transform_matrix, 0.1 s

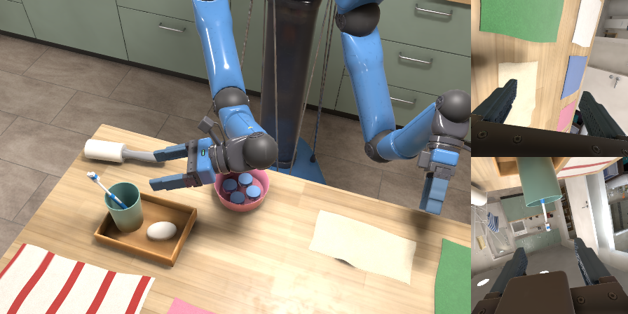R 681 -93 1082, 36 -90 -24, 93 35 7, 74. L 536 480 1025, 77 3 -64, 64 -6 77, 94. Camera 1212 264 1863, -61 -21 -77, -33 94 1
right matrix: -0.018 0.934 0.356 0.681 0.255 0.348 -0.902 -0.093 -0.967 0.075 -0.244 1.082; gripper: 0.074
left matrix: 0.016 0.638 0.770 0.536 0.998 -0.057 0.026 0.480 0.060 0.768 -0.638 1.025; gripper: 0.094

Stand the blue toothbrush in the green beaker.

right matrix: -0.016 0.935 0.355 0.671 0.253 0.348 -0.903 -0.068 -0.967 0.076 -0.242 1.102; gripper: 0.094
